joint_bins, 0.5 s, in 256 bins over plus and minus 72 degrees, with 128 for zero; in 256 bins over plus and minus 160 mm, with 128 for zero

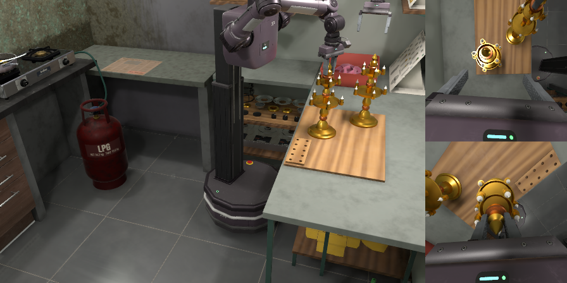R joints 134 17 -120 95 -71 40 6, 485 -69 1108, 0 0 -100, -37 -93 0, 31. L joints 143 29 -134 71 -74 61 -130, 569 207 1235, 6 -36 -93, -99 -17 0, 110. Torso joints 735. Base. Camera 1072 -1711 1763, -52 68 -51, 81 59 -4

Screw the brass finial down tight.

128 128 128 128 128 128 233 0 128 128 128 128 128 128 128 255 128 128 128 128
